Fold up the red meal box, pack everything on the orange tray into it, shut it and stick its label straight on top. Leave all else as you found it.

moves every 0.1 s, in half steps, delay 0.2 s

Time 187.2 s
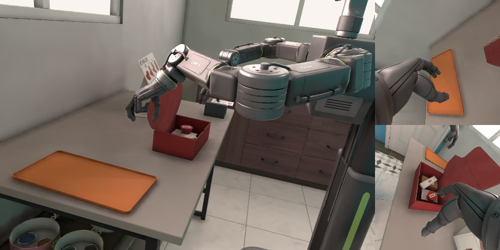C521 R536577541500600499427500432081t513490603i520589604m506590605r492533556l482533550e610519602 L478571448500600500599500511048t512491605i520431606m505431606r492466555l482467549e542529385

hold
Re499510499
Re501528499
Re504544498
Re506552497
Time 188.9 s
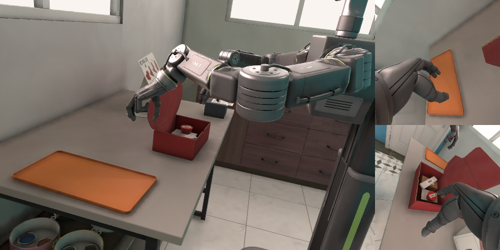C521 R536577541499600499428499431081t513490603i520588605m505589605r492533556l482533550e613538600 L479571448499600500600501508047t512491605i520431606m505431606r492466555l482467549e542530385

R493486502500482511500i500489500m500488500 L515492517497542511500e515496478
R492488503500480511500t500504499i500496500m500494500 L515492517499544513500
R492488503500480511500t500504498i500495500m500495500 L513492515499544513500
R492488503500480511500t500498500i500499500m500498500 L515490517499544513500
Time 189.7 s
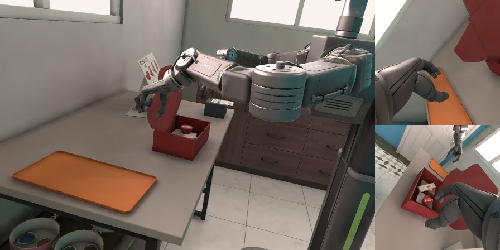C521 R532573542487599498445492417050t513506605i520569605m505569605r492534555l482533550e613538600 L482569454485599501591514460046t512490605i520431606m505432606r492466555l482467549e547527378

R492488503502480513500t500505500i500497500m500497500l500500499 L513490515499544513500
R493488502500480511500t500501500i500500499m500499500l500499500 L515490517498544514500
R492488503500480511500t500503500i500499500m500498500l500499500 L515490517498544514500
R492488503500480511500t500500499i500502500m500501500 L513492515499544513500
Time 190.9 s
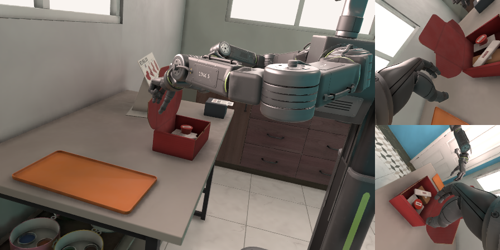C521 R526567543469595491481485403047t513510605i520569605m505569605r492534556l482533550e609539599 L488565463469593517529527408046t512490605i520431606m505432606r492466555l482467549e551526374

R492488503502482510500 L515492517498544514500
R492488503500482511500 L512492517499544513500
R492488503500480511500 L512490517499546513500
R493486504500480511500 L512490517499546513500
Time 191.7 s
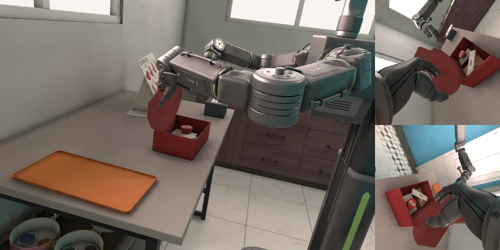C521 R522562544459590483507485401047t513510605i520569605m505569605r492534556l482533550e605540597 L491562469468589533474525407046t512490605i520431606m505432606r492466555l482467549e547530378

R490488504500480511500e481494493 L512492517499544513500
R487488505502482510500e480486495 L512490517499544513500
R482490505500484508500e474484492 L512490517499544513500
R476492505502488507500e471486489 L510492515496544513500
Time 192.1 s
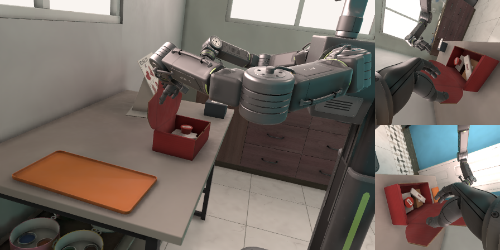C521 R520560545455587478520486403047t513510605i520569605m505569605r492534556l482533550e602540596 L493561472471587540449521417046t512490605i520431606m505432606r492466555l482467549e544530383

R465494505e464484485 L505492518497542511500
R456496505500496503500e459478483 L495492523497536511500
R451498506e456474480 L474494530497528509500
R451498506e454472479 L454496537497520506500e462482580
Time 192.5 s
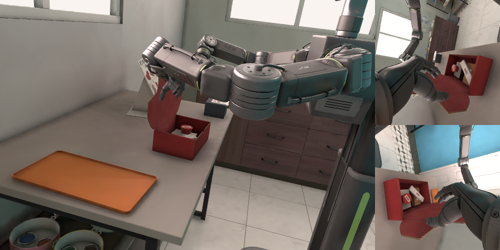C521 R515559546454585476527488405047t513510605i520569605m505569605r492534556l482533550e598537594 L494560475476585546427516433046t512490605i520431606m505432606r492466555l482467549e539530389

R455498507e458474480 L443498540e464474587
R462498505e466476481 L443496537e471480583
R477496503e477482486 L462496525e482488557
L483498512e489492531
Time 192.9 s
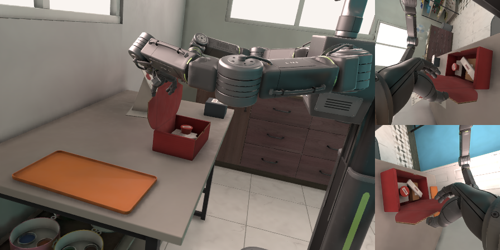C521 R506559547454585475528487405047t513510605i520569605m505569605r492534556l482533550e591533591 L486559482479585548420513442046t512490605i520431606m505432606r492466555l482467549e533528402

Le497498511
hold
hold
hold
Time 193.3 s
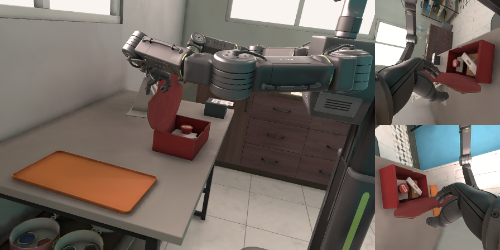C521 R504559547453585475528488405047t513510605i520569605m505569605r492534556l482533550e588531590 L482559484478585548420512442046t512490605i520431606m505432606r492466555l482467549e531526408

R499514501t500498500i500502500m500502500 L500518500t500502500i500498500m500497500
R496530502 L499536499503498500500
R497552500499506499500 L500554500503492500500t500502500m500498500
R500560497500512500500 L503556500501484499500
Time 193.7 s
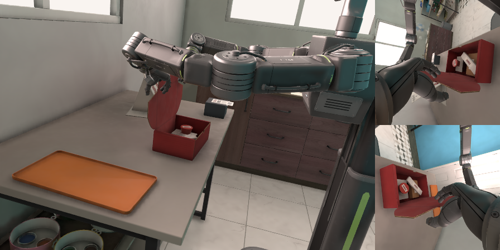C521 R504560547453585475528488405048t513509605i520570605m505570605r492534556l482533550e588531590 L482561484478585548420512441048t512490605i520430606m505430606r492466555l482467549e531527408

R503540494500524500500 L507532501500474500500
R507510493501534501500 L510504501499464501500
R510494490500540500500 L511492503499460501500e514488453
R510494490501542501500e533490523 L514496502500458500500
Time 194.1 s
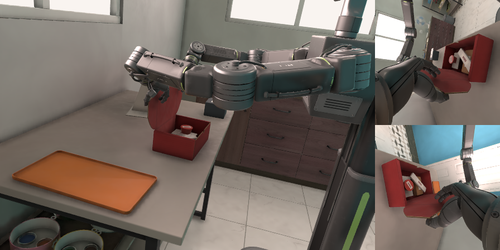C521 R503569547452585480519487403050t512508605i520571605m505570605r492534556l482533550e590535590 L482569484474585545427513433050t512492605i520430606m505429606r492466555l482467549e532532406

R510498490500542500500e532484522 L514500502500458500500
R511498488500542500500e526480519 L517500502500458500500
R511500488500544500500t501501500e525480518 L517498502501456501500
R514498488500544500500e523478516 L517498502501456501500t502499500
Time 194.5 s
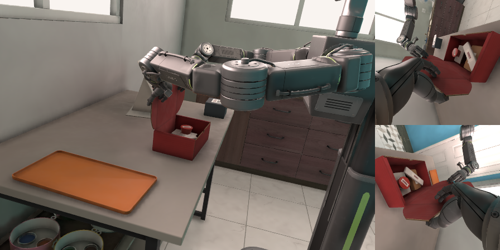C521 R504568546448585493494488401051t512507605i520571605m506571605r492534556l482533550e596533594 L484568484463585536446512417051t511493605i520430606m506429606r492466555l482467549e535529397

R512498487499544501500m499500500 L518498504500456500500t503499500
R509498484499542501500 L517498505501458499500
R509498484497542500500t503502500 L519498507501458499500t504499500
R509498484499544499500 L519500507503458497500m498500500
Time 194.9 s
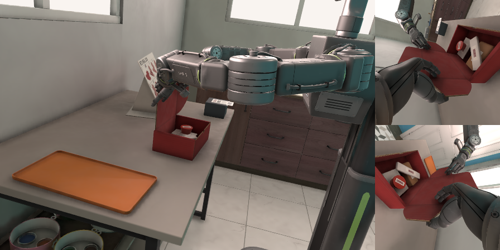C521 R506568544448585507468489406051t511507604i520571605m506570605r492534556l482533550e600530597 L486568485454585525469511405051t511493604i520430606m506429605r492466555l482467549e537525391

R508498480496544499500 L519498509503456497500
R506496476496544499500t503501500m499501501 L520498514503456494500t504498500
R505496474493544499500t503501500m499502501 L517496517506456494500m499499500
R505496474490544499500 L519496518508458491500
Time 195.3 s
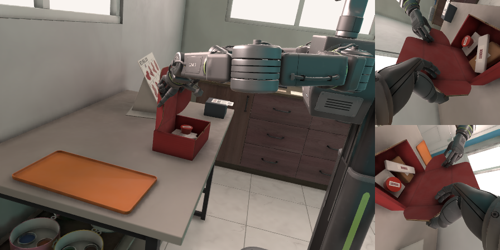C521 R508568542452586518446488417050t512508604i520571605m505569605r492534556l482533550e600528597 L489568486450586514494512401050t512492604i520430606m505431605r492466555l482467549e538519390

R502494466486538498500m499503500 L522494526510462490500m500498500
R499494452484530496500 L528494540510470487500
R488494431484512493500t502502500e451512467 L531494563511488486500m501500500
R482496423484494493500m501500500e448504465 L532496574508508486500t501498500
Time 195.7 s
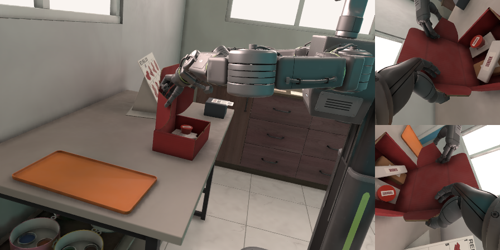C521 R508568537459588524428484433051t513507604i520571605m504571605r492534556l482533550e597532595 L492567489453588506518516403051t514493604i520430606m504429605r492466555l482467549e537522392

R491496466493482496500t501503501m501499500e480490489 L512496531503518494500
R506496525504478501500 L489496476499522504500t501497500
R519494565513482507500t501504501 L477494437493518513500t500496501
R522496570517488508500 L476496433492512517500
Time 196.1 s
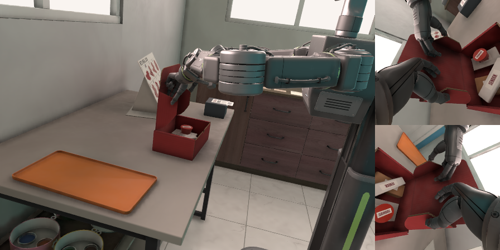C521 R506567528461591516429482432052t513507605i520571605m505572605r492534556l482533550e590533591 L495567498459591510516518403051t514493604i520430606m505429605r492466555l482467549e534523399

R514498549513494507500t500503500 L482498452493506513500
Rt500501499
Rt499499499 Lt499501500
Rt499498500 Lt499502499
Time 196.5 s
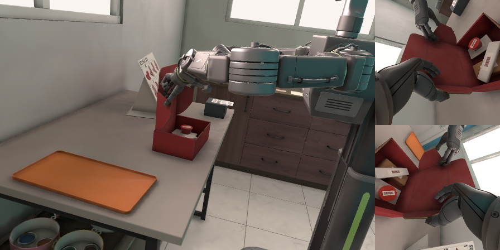C521 R508567539456587521435485426048t514510605i520571605m505571605r492534556l482533550e598530596 L491567488452587510507515401048t514490605i520430606m505429605r492466555l482467549e537521391

Rt499498500
R504498498 L504498498
hold
R503496500500498500500t500502500i500497500m500497500 L501496499500502500500t500503500i500497500m500497500
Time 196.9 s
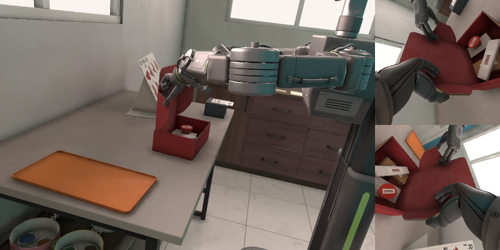C521 R508567539456587521435485426050t513508605i520571605m505571605r492534556l482533550e599530596 L491567487452587510507515401050t513492604i520430606m505429605r492466555l482467549e538521391

R504482504501490501500t500508500i500491500m500491500 L500486497499510501500t500505500i500495500m500495500
R504466510501482501500t500512500i500488500m500488500e503490503 L498472493500518503500e501472496
R504452510499480501500t500511500i500490500m500489500e509468508 L497462489500522503500
R504448507493486499500t500504499i500498500m500498499 L495456487501520499500
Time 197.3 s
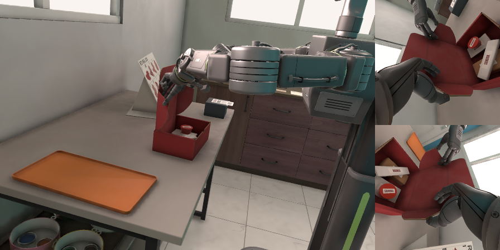C521 R509565540455587520437485424040t513512605i520565605m505565606r492534556l482533550e599529597 L491566487452587511504515401057t513495604i520426606m505426605r492466555l482467549e538520391

R504450501487500496500t499500500i500499500m500498500 L497462486503512491500
R501456493479512493500t499500500m500499500 L497470486507502484500
R501462487473522491500t500506499i499496499m500495499r500500499l500500499 L497480483508490477500
R501466484471528489500t500502500i500498500m500499500r500499500l500499500 L498488482509482473500
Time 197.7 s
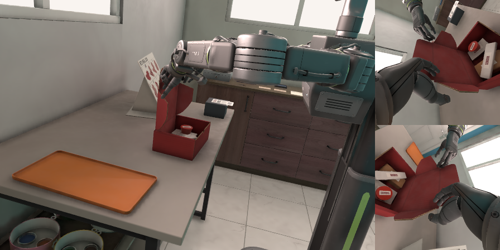C521 R509557540455588513441482421028t512519604i520559605m505559605r492534556l482533550e601525598 L490559485455588517494516401059t513496604i520425606m505425605r492466555l482467549e539515389

R502470483470532488500t501503500i500499500m500499500 L500492483508478472500
R500470483470534488500t501507498i500497499m500497499r500500498l500500499 L501494482509476470500
R500470483470534488500t500499500i500501500m500501500r500501500l501500500 L502496483509476470500
R501470484470534488500i500501501r500500501 L500496483509476470500
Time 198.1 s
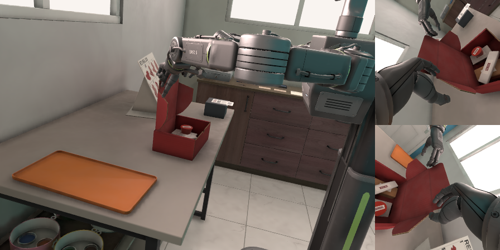C521 R509551537463593505428474436022t513523604i520557605m505556605r492533555l482532550e600524598 L490557482468593517507521402059t513496604i520425606m505425605r492466555l482467549e540515387

R501470484471532489500r500500501l500500501 L500496483509476470500
R502470483470532488500 L499496480509476470500
R502470483470532488500 L501496482509476470500
R502470483470534488500 L501494482509476470500
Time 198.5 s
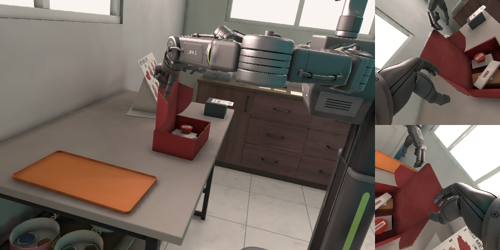C521 R509546535469595495415470457023t513522604i520557606m505557605r492534555l482532550e598524597 L490557479483597519525523406059t513496604i520425606m505425605r492466555l482467549e540515386

R501470484471534489500 L501494482508476472500
R498470484470534491500 L501496482508476472500
R491474480470534494500 L500496483509474470500
R482476478473534496500e471500481 L500496483509474470500
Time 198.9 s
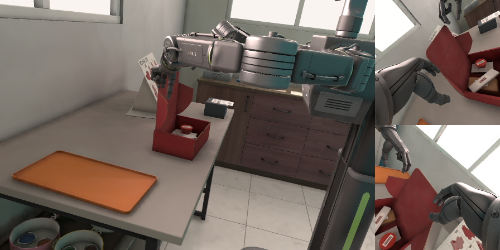C521 R509541531474595483406471480024t512521604i520557606m505557605r492534555l482532550e596523595 L490556476497597523543522412059t513496604i520425606m505425605r492466555l482467549e542515384

R468482473475536503500e463502475 L498498482509476470500
R455486471476536508500 L497502483508476472500e501496499
R450494469479536510500 L488512486506476476500
R450498469480534512500 L474522492507476481500
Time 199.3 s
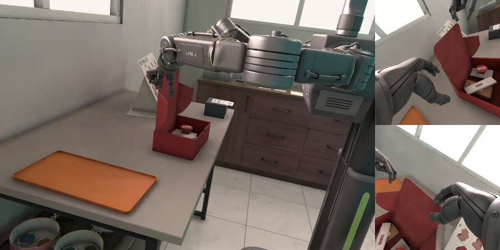C521 R505538527470592473405471505024t512521604i520557606m505557605r492534555l482533550e591523593 L490556473511595529559517421059t513496604i520425606m505425605r492466555l482467549e543515383

R458512474486528512500 L460538498505478489500
R470526482489520509500 L451550503504480493500
R483538492494512506500 L449552507503482497500
R494540497497506503500 L456546505503484500500
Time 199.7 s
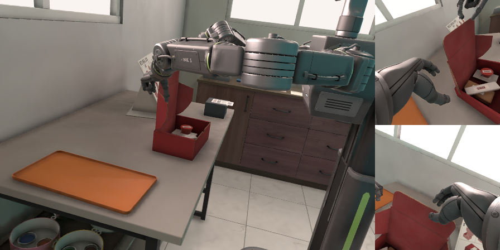C521 R496538522460587470409467526024t512521604i520557606m505557605r492534555l482533550e583526586 L485560472517592534571513431059t513496604i520425606m505425605r492466555l482467549e542516383

R500530500 L473530505
hold
hold
hold
